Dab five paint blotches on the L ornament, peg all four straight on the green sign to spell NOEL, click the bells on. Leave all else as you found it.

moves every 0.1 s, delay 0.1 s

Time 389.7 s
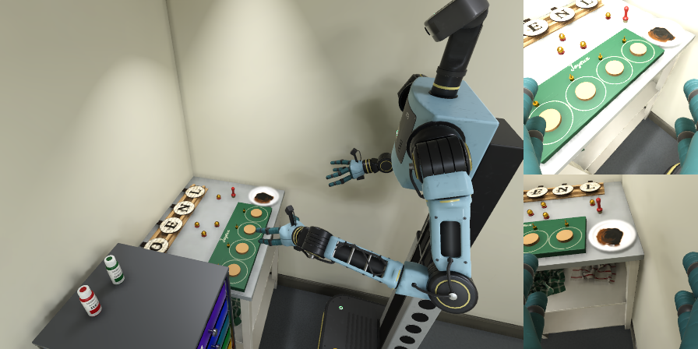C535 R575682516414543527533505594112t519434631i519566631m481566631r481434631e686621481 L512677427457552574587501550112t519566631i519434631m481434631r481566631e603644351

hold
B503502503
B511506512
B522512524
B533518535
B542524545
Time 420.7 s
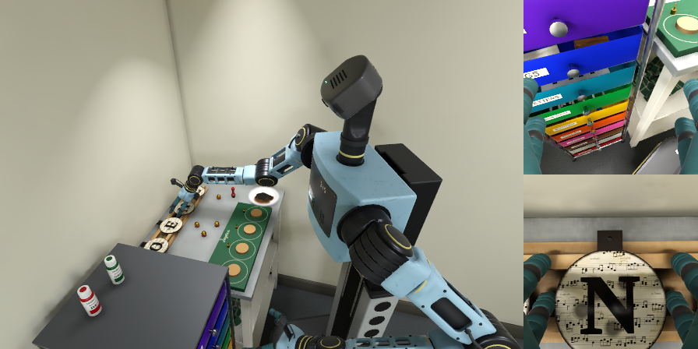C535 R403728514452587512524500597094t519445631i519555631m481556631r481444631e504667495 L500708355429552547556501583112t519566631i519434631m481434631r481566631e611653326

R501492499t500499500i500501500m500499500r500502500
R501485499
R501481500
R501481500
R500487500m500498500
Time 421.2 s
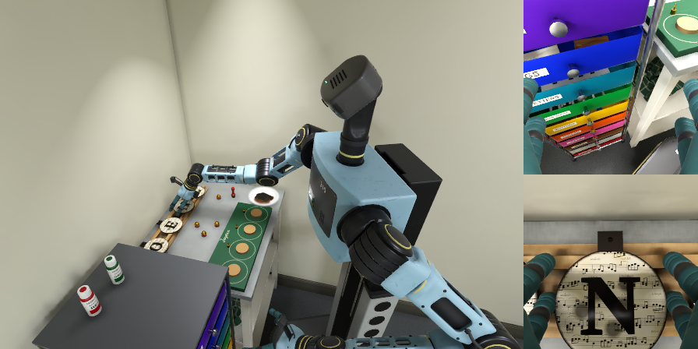C535 R403723514452587513524500597090t519446631i519552632m481556631r481444631e505667496 L500708355429552547556501583112t519566631i519434631m481434631r481566631e611653326

R500493500m500497501r500503501
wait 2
Rm500496501
Rr500504501
hold
Rm500496501
R502499500m500495501
Rr500505500
Rm500495500
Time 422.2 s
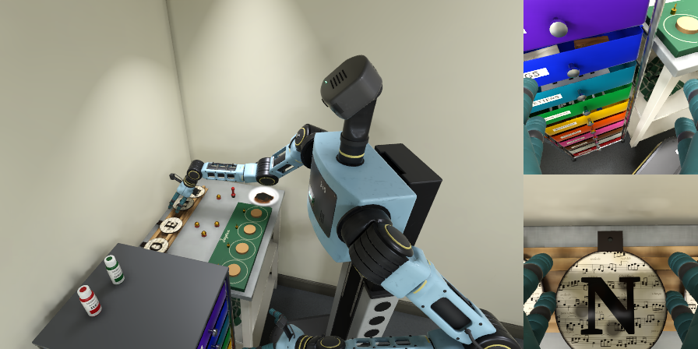C535 R403721514452587512524500597092t519446631i519554631m481555631r481445631e505667496 L500708355429552547556501583112t519566631i519434631m481434631r481566631e611653326

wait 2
Rm500494501r500505501
R504498496
R510497489e511505504
R518495478r500506501
R527494467m500494501
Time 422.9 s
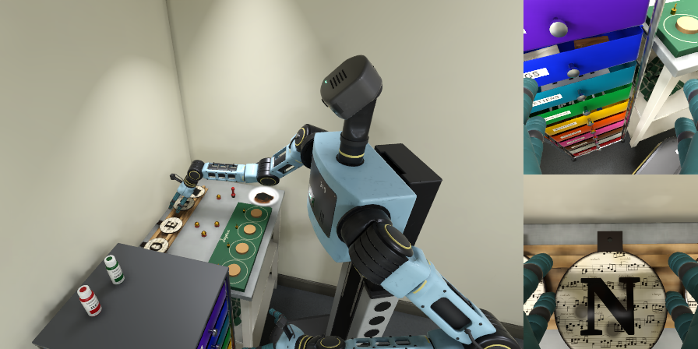C535 R405720512452587513524499597092t519446631i519554631m481555631r481445631e509668497 L500708355429552547556501583112t519566631i519434631m481434631r481566631e611653326

R534493458
R539493453
R540493450r500507502
R541494450500500501500m500493502
R541496449e533512492
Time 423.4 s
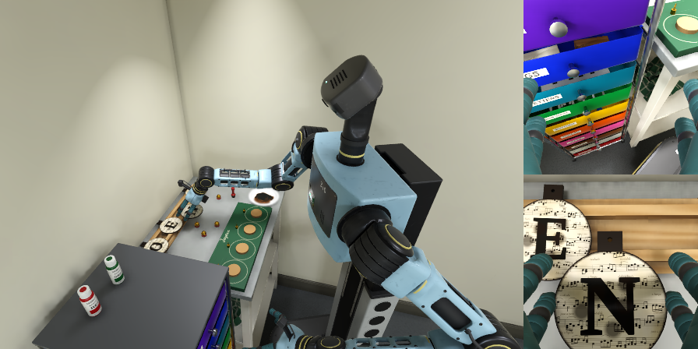C535 R420718494451586513524499597092t519446631i519554631m481555631r481445631e524676495 L500708355429552548556501583112t519566631i519434631m481434631r481566631e611653326

R541497449
R541498449r500508501
R541499449m500493501
R541499449
R541499448e526507485
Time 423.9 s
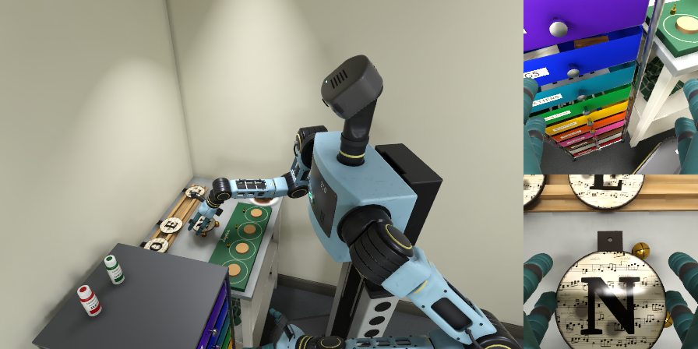C535 R436717475450586513524499597092t519446631i519554631m481555631r481445631e535680491 L500708355429552548556501583112t519566631i519434631m481434631r481566631e611653326

R541499449m500492501e525505485
R541500449499500500500e524505484
R541502449e524504481
R541504449500500500500r500508501e523504480
R540504451e521502480
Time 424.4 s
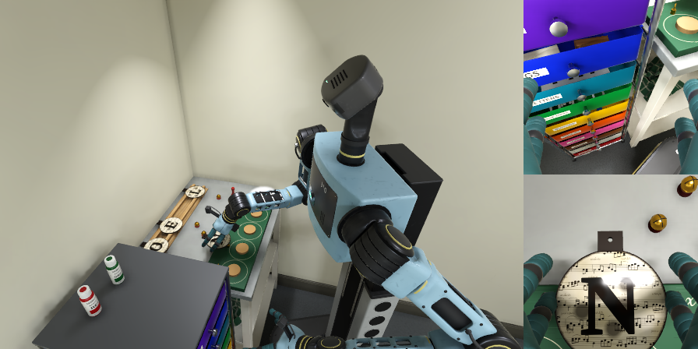C535 R455717451450586513524500597092t519446631i519554631m481555631r481445631e548682482 L500708355429552547556501583112t519566631i519434631m481434631r481566631e611653326

R538504453500500501500m500492501e519502480
R532505461m500491501e516501483
R524506470e512500487
R515505482
R508504491
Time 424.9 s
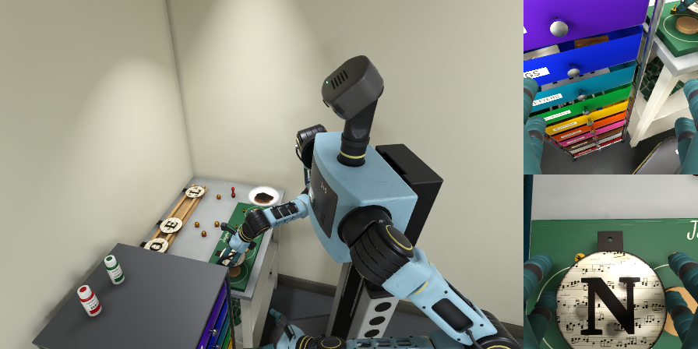C535 R469718434449585513525500597092t519446631i519554631m481555631r481445631e554683476 L501708355429552548556501583112t519566631i519434631m481434631r481566631e611653326

Rr500509501
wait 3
Rr500509501
R499500501
Rm500491501
hold
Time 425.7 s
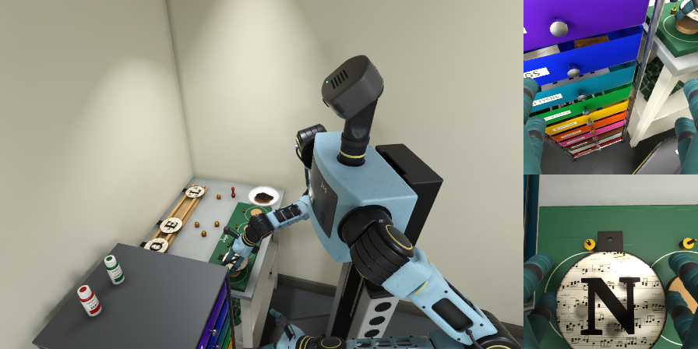C535 R470719432449585513524500597092t519446631i519554631m481555631r481445631e555683475 L501708355429552548556501583112t519566631i519434631m481434631r481566631e611653326

hold
R498500494500500499500m500490501r500510501
R495500488500500498500
R494501485
R495502487
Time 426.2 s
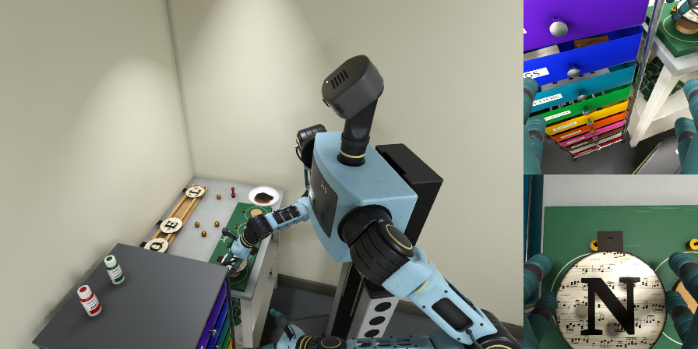C535 R469720429451586513524499597092t519446631i519554631m481555631r481445631e552683472 L501708355429552547556501583112t519566631i519434631m481434631r481566631e611653326

R498503492
R499503497
R500504500
R500505501
R501507501
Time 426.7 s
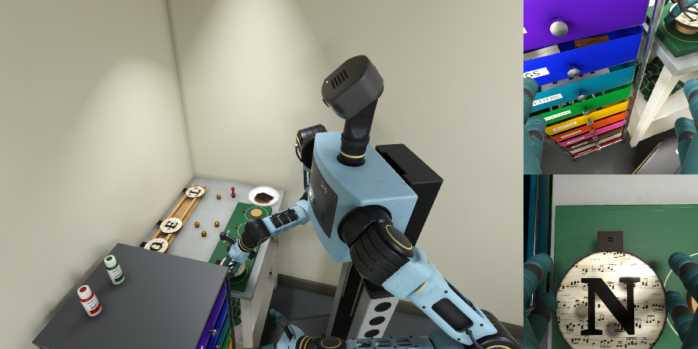C535 R468721427451586513524499597092t519446631i519554631m481555631r481445631e552684470 L501708355429552548556501583112t519566631i519434631m481434631r481566631e611653326

R501508501r500510502
R500509500
R500509501t500494500i500506500m500496502r500504503
Rt500493500i500507500m500499503r500502503
R500503501t500494500m500500503r500500503
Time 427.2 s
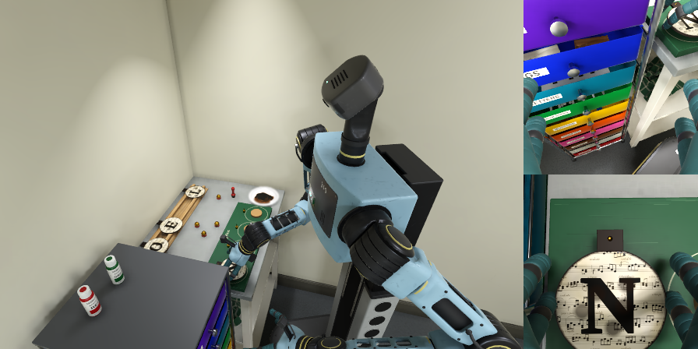C535 R469725427451586513524499597101t519441631i519558631m481555632r481444632e552684471 L501708355429552548556501583112t519566631i519434631m481434631r481566631e611653326

Rm500500502r500500502
Rm500501501r500499501
Rm500502500r500499500
Rm500502499r500498499
Rm500503498
Rm500503498r500497498
Rm500503499r500497498
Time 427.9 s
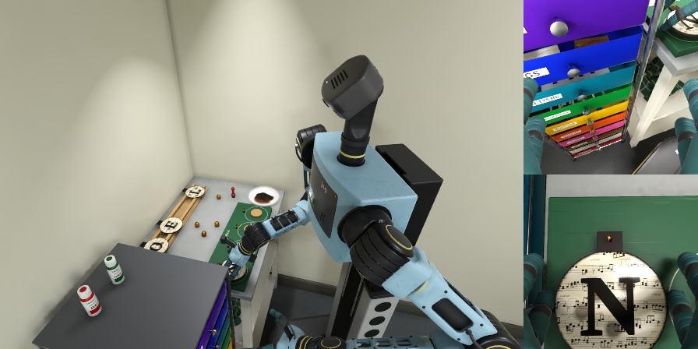C535 R468725427451586513524499597106t519439631i519561631m481559632r481441633e552684471 L500708355429552548556501583112t519566631i519434631m481434631r481566631e611653326

Rm500502499
R499494501
R498485501e496501500
R487479505t500502501i500496501m500496501r500504501e488502500
R470480512500500501500t500508502i500488503m500488503r500512503e477503499
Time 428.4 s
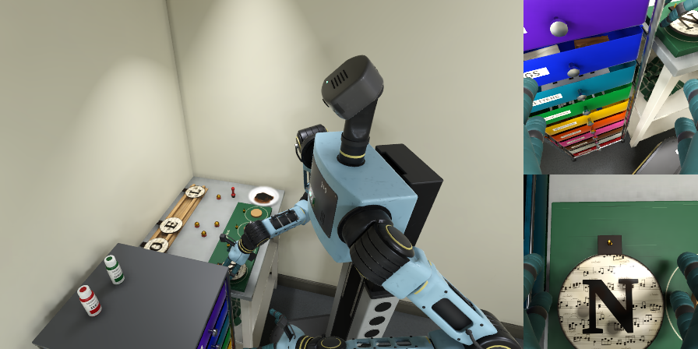C535 R467721427451586513524500597106t519439631i519561631m481561631r481439631e551684471 L501708355429552548556501583112t519566631i519434631m481434631r481566631e611653326

R452485519500500502500t500503500i500495501m500495501r500505501e468503499
R442492523500500502500t500508501i500488502m500488502r500512502e462502499
R437496525500500503500t500496498i500506498m500506498r500494498e458500500
R436497526501500503500t500496499e457497501
R435498526501500503500e456494501
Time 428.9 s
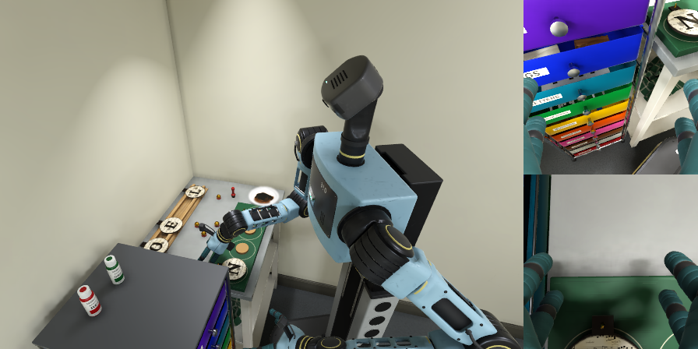C535 R443718436448585513524500597097t519442632i519556632m481556632r481444632e535684470 L500708355429552547556501583112t519566631i519434631m481434631r481566631e611653326

R435498526500500503500e456492501
R435498526500500503500e455490501
R436498526500499504500e455487501
R436497525500499504500e455483500
R436497525500500504500e454479499
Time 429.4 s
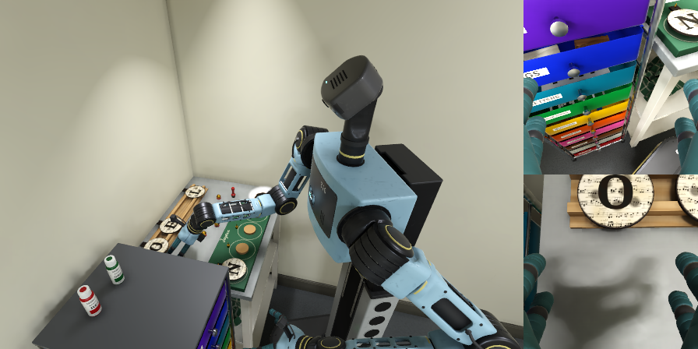C535 R415717446445583514524500597103t519440631i519560631m481560631r481440631e515679470 L500708355429552547556501583112t519566631i519434631m481434631r481566631e611653326

R438499525500500504500
R443502524
R453504520
R465506515
R478506510
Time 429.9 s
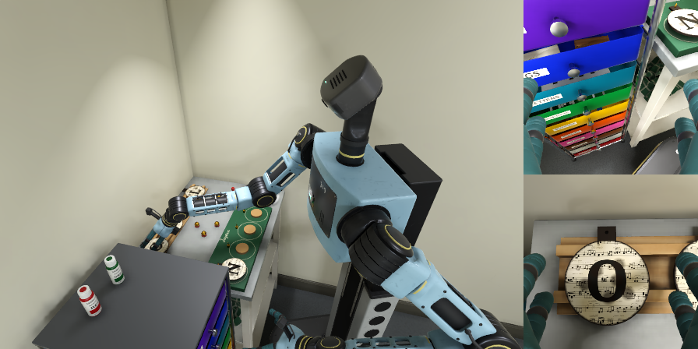C535 R391718455443581514524500597104t519440631i519560631m481560631r481440631e497669467 L500708355429552547556501583112t519566631i519434631m481434631r481566631e611653326

hold
R497502502
hold
hold
hold
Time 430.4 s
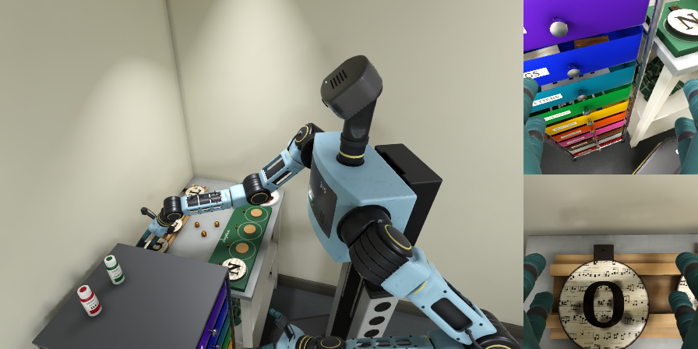C535 R389720456443581514524501597104t519440631i519560631m481560631r481440631e494667467 L500708355429552547556501583112t519566631i519434631m481434631r481566631e611653326

R501505498501500501500
R501510495
R501514494501500501500
R502515495
R502514497
R501512499
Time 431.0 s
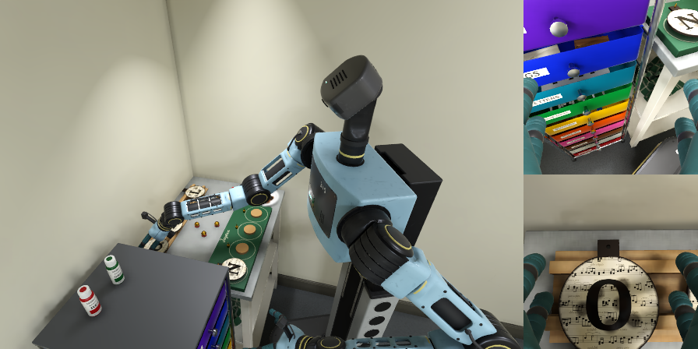C535 R389724454442580515524500597104t519440631i519560631m481560631r481440631e494666465 L500708355429552547556501583112t519566631i519434631m481434631r481566631e611653326

hold
hold
hold
Rt500504500i500495500m500495500r500505500
hold
Rt500504500m500495500r500505500
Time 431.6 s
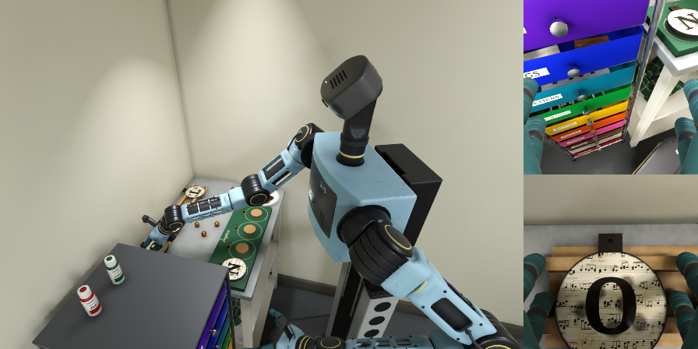C535 R389727454442580515524500597102t519441631i519559631m481559631r481441631e493666464 L500708355429552547556501583112t519566631i519434631m481434631r481566631e611653326

R501500501t500504500i500494501m500494501r500506501
Rt500513501i500480502m500479502r500521502
Rt500521501i500467500m500465500r500534500
R501498500t500498500i500504499m500499500r500501500
R501492500t500490499i500514498
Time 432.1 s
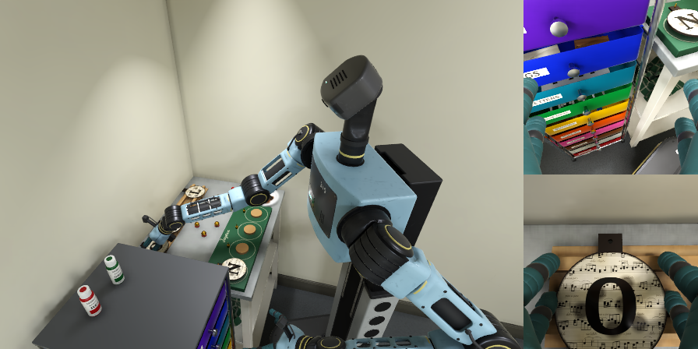C535 R389727454442580515524500597060t519459632i519535633m481554632r481446631e493666464 L500708355429552548556501583112t519566631i519434631m481434631r481566631e611653326

R501486500m500500499
R501482501m500499500
R501482501r500502500
R501487501
R501493501m500497501r500503500
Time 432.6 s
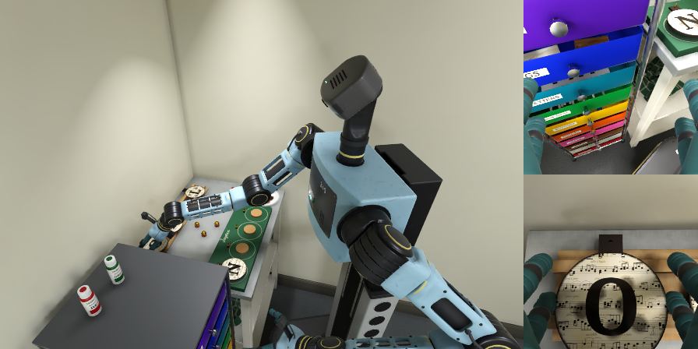C535 R389721454442580515524500597092t519446631i519554631m481556631r481444631e494667465 L500708355429552548556501583112t519566631i519434631m481434631r481566631e611653326

hold
hold
R510499500m500496501
R522499499500499501500r500503501
R539498498500498501500e536526517
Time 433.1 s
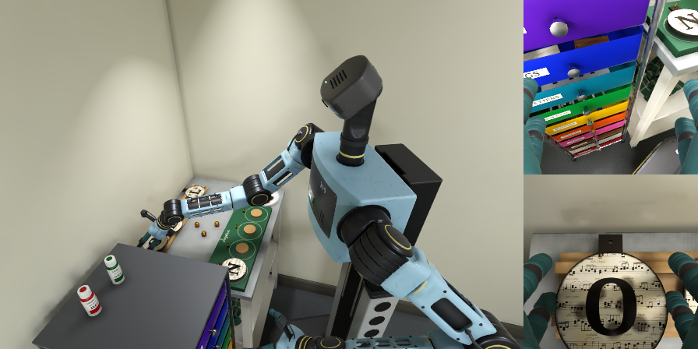C535 R390720454442580515524500597092t519446631i519554631m481556631r481445631e497669466 L500708355429552548556501583112t519566631i519434631m481434631r481566631e611653326

R551498497500497501500m500496501r500504501e546529521
R561498496500496501500m500495500
R565499495500496500500
R567499495500496500500r500505501
R567499495500497500500e557514519
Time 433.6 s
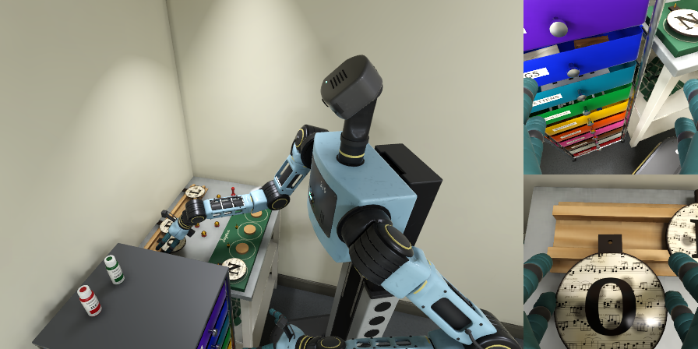C535 R413719453440579512519500598092t519446631i519554631m481555631r481444631e520681475 L500708355429552548556501583112t519566631i519434631m481434631r481566631e611653326

R567499495500497500500e557509520
R567499495500497500500m500495501r500506501e557504520
R567499495500496500500e557499519
R567498495500496501500e558494518
R568498495500496501500r500506501e558489518
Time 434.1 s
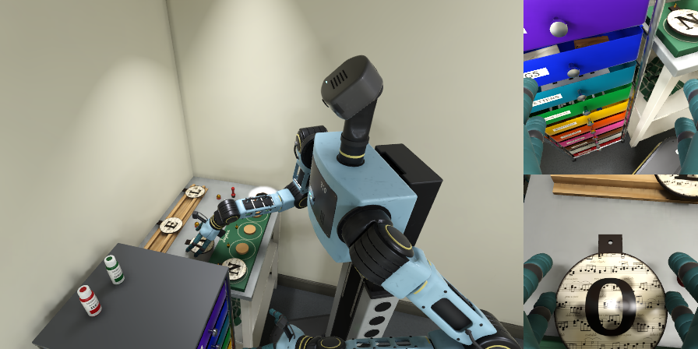C535 R442719451438578508514500599092t519446631i519554631m481555630r481445631e545682484 L500708355429552548556501583112t519566631i519434631m481434631r481566631e611653326

R567499495500497500500e557485517
R564499495501497500500m500494502r500507501e553481517
R559500495500497500500e548478515
R547501496e538480512
R534503498500499500500
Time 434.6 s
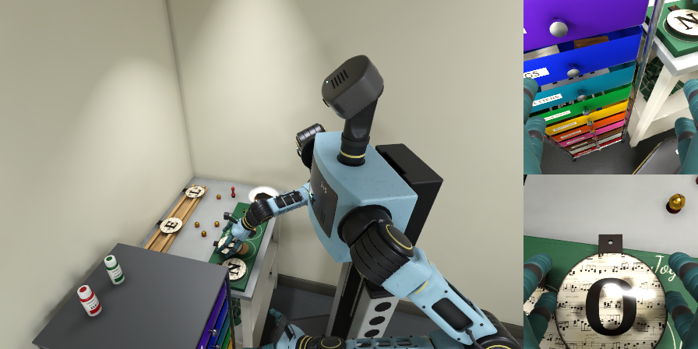C535 R469718449437578505509500600092t519446631i519554631m481555631r481445631e567674491 L501708355429552548556501583112t519566631i519434631m481434631r481566631e611653326

R519503499
Rm500493501
hold
Rr500507501
Rm500493501
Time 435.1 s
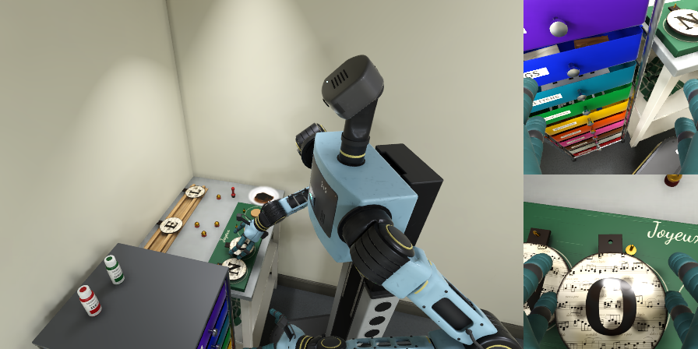C535 R476719448437578505508500600092t519446631i519554631m481555631r481445631e571672492 L501708355429552548556501583112t519566631i519434631m481434631r481566631e611653326

hold
R500501504m500492501
R500501511500500498500
R500502516r500508502
R501502516
R501503512
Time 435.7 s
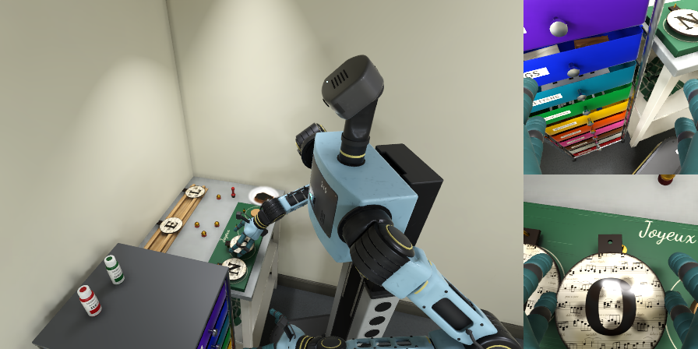C535 R476719453438579505508500600092t519446631i519554631m481555631r481445631e571671495 L501708355429552548556501583112t519566631i519434631m481434631r481566631e611653326

R501503506
R500504503501500500500
R500505501r500509501
R500507500
R500508500
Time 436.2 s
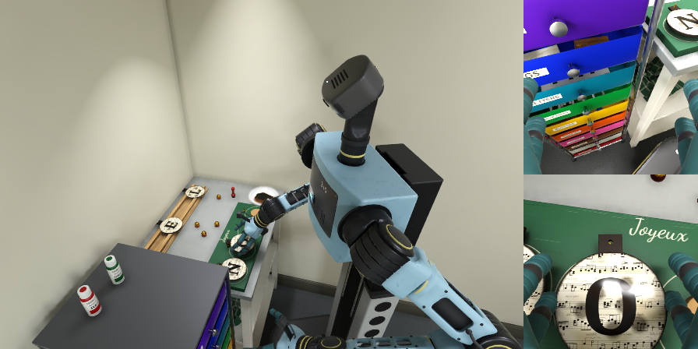C535 R476721454439579506508499600092t519446631i519554631m481555631r481445631e571670495 L501708355429552547556501583112t519566631i519434631m481434631r481566631e611653326

R500509500
R500509500m500491501
R500507500t500496500i500505500m500496501r500503501
Rm500497501
R500502500i500504500r500502502
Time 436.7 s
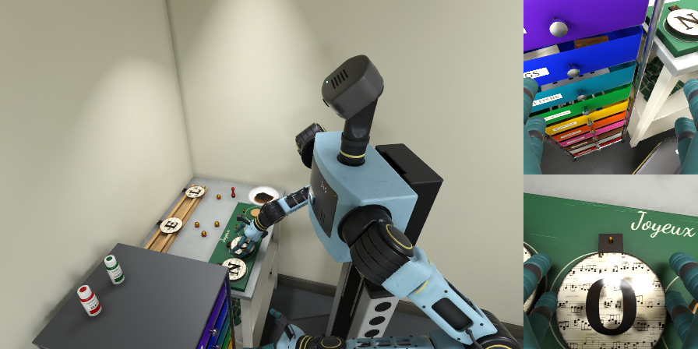C535 R476725454439579506508499600098t519443631i519557631m481555631r481445631e571670495 L501708355429552547556501583112t519566631i519434631m481434631r481566631e611653326

Rm500498502
R499499501497500500500m500498501r500501501e498498507
R499496502493500501500m500499501
R499495502491500501500r500501500
R500496502491500501500r500500499
R500498500m500499500
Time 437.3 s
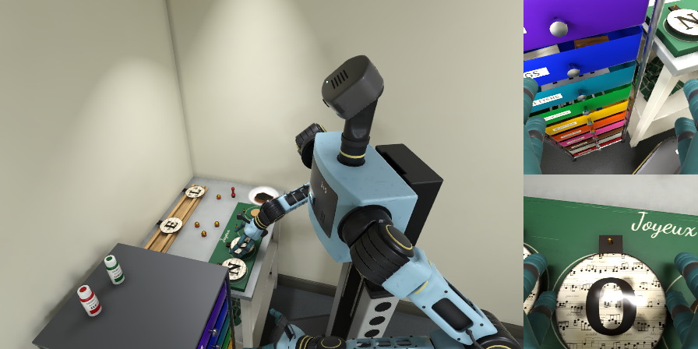C535 R476724454438578500508507599101t519442631i519559631m481556632r481444632e572668498 L501708355429552547556501583112t519566631i519434631m481434631r481566631e611653326

R499499497497500500500m500499500r500499500
R499500495m500501500r500499500
R498499494r500498500
R499499495m500503499
R499499497
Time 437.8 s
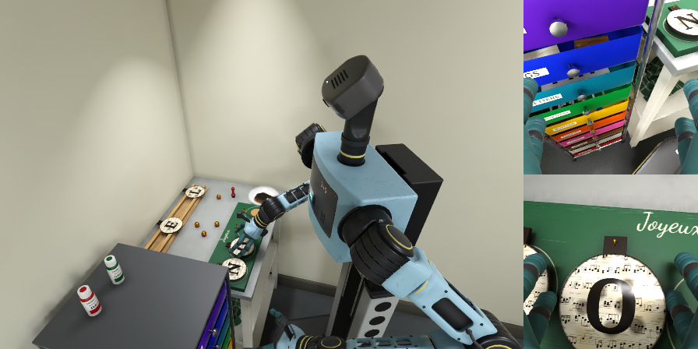C535 R475723453438578497508511599101t519442631i519559631m481557632r481443632e572669498 L501708355429552547556501583112t519566631i519434631m481434631r481566631e611653326

R499500498
hold
hold
R500500500
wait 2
R499490501
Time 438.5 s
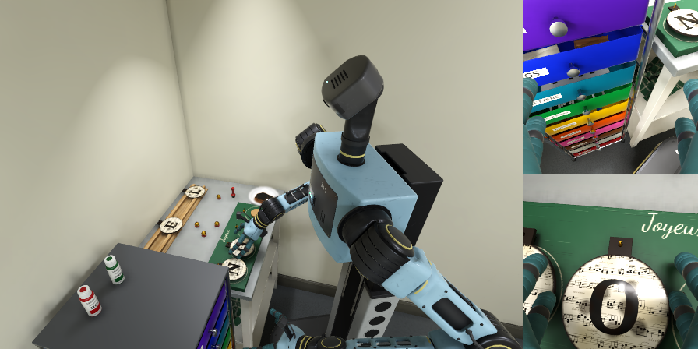C535 R475723452438578497508511599101t519442631i519559631m481559631r481442632e571669497 L501708355429552547556501583112t519566631i519434631m481434631r481566631e611653326

R494480503t500498500i500501500m500501500r500498500
R478478510500501499500e479506507
R459483517501503497500e462515505
R444490523502504496500e448520502
R437496526502505495500e442519498
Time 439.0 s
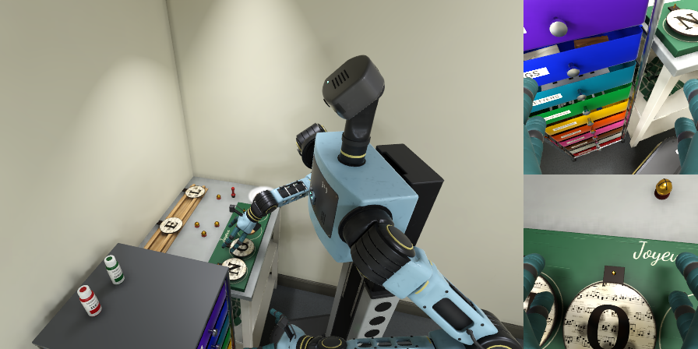C535 R464716457440580499511509599104t519440631i519560631m481560631r481440632e561673499 L501708355429552547556501583112t519566631i519434631m481434631r481566631e611653326

R435499527502505495500e440515497
R435499528501505495500
R435499528501505495500
R435499528502505495500
R435500528502505495500
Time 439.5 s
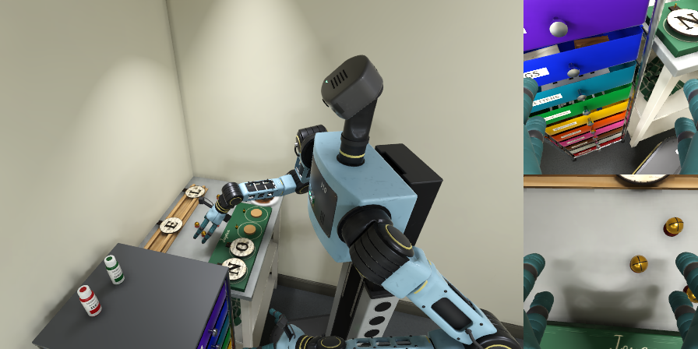C535 R436717469447585505519506598104t519440631i519560631m481560631r481440632e535678496 L500708355429552547556501583112t519566631i519434631m481434631r481566631e611653326

R436500527502505495500e439492489
R436500527502505496500e439486489
R437500528502504496500
R441501526502504497500
R447503523501503497500
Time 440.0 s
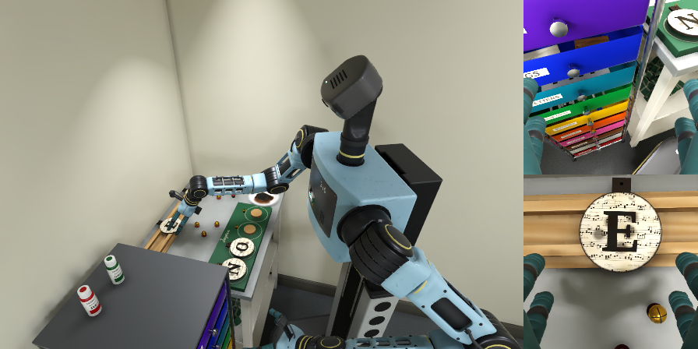C535 R408717481454588511526501597104t519440631i519560631m481560631r481440632e508672490 L500708355429552547556501583112t519566631i519434631m481434631r481566631e611653326

R459506518501502499500
R471508513
R485506507
R494503503
hold
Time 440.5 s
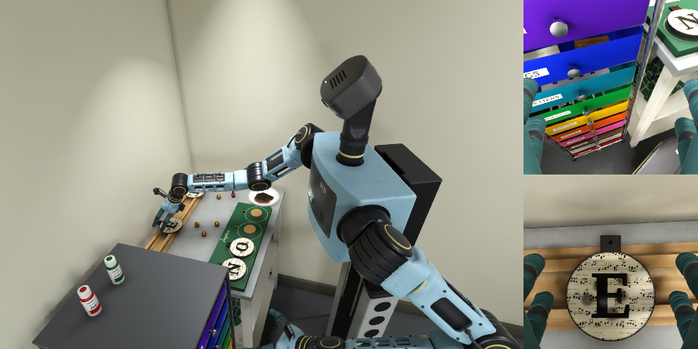C535 R395720486456589512528501596104t519440631i519560631m481560631r481440632e496665485 L500708355429552547556501583112t519566631i519434631m481434631r481566631e611653326

hold
hold
hold
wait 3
R501505499500501500500
R501511499
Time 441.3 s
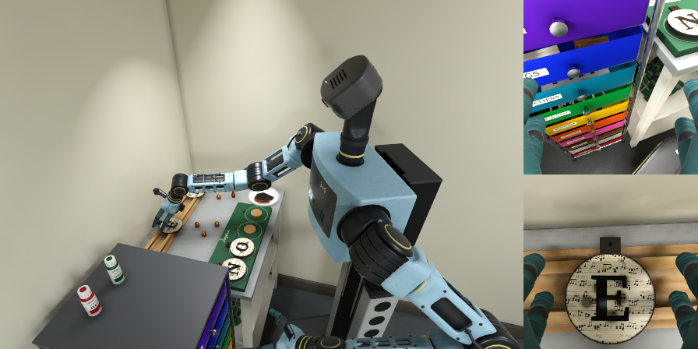C535 R395720486455589513528500596104t519440631i519560631m481560631r481440632e496665484 L500708355429552547556501583112t519566631i519434631m481434631r481566631e611653326

R501514499
R502515499
R502513499
R502512500
R501507500
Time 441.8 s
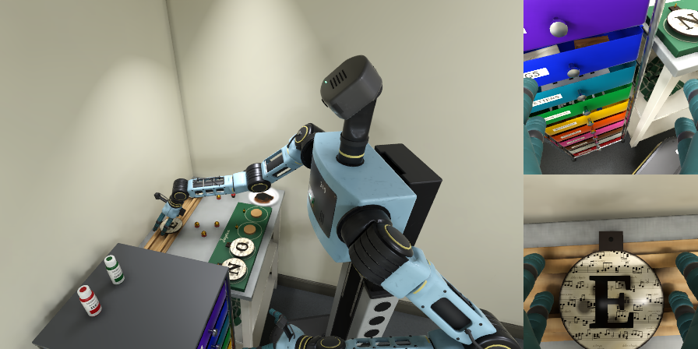C535 R395726485456589513528500596104t519440631i519560631m481560631r481440632e495665483 L500708355429552547556501583112t519566631i519434631m481434631r481566631e611653326

hold
hold
Rt500505500i500495500m500494500r500504500
hold
hold
Rt500499500i500499500m500499500r500499500
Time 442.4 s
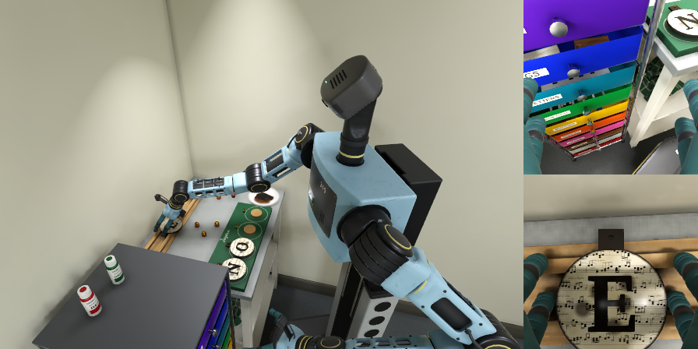C535 R395728485456589513528500596095t519444631i519555631m481555631r481443631e495665482 L500708355429552547556501583112t519566631i519434631m481434631r481566631e611653326

Rt500506501i500490502m500489502r500510502
Rt500514502i500478502m500477502r500523502
Rt500523501i500466499m500464499r500536500
Ri500471498r500535500
Rt500489498i500516498m500501499r500501499
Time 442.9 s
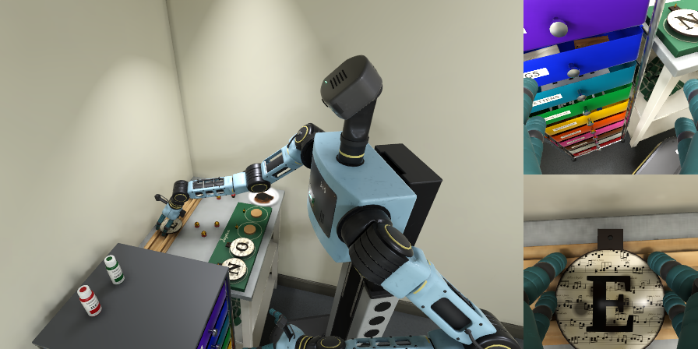C535 R395728485456589513528500596047t519464633i519527632m481553632r481445632e495665482 L500708355429552547556501583112t519566631i519434631m481434631r481566631e611653326

R501493500i500527499m500502499
R501485500
R501481500r500502499
R501482500r500503500
R501487500m500498501
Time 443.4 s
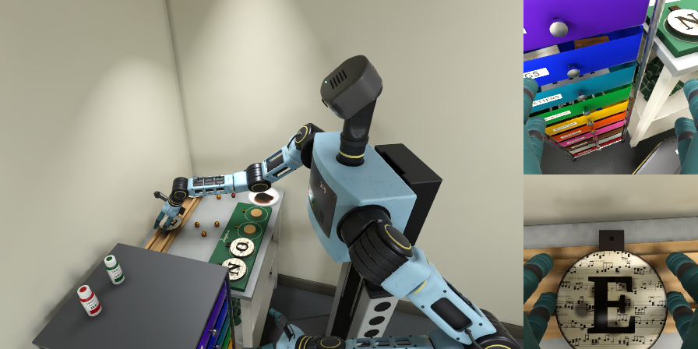C535 R396723485456589513528500596091t519446631i519553631m481556630r481445630e496665484 L500708355429552547556501583112t519566631i519434631m481434631r481566631e611653326

Rm500497501
hold
Rm500496501r500503501
hold
Rm500496501
Rm500496501r500504501
R502499500m500495501
R510499499
